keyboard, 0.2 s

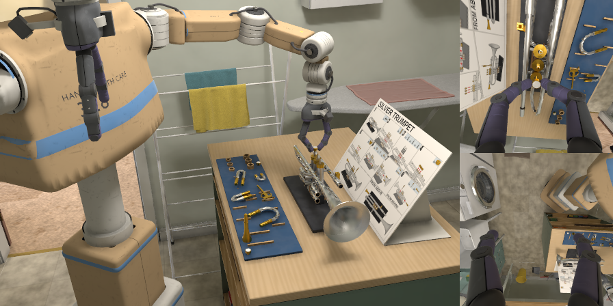R -199 215 596, 0 100 0, -17 0 99, 126, tips 0 -74 146, 0 74 147. L 226 600 1226, 0 100 0, -95 0 -32, 12, tips 0 15 146, 0 -14 146. Base. Camera 784, -3 44 90, 100 6 0

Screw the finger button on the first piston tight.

L> w1 e24 x12 thumb 0 -5 -3 index 0 7 -5
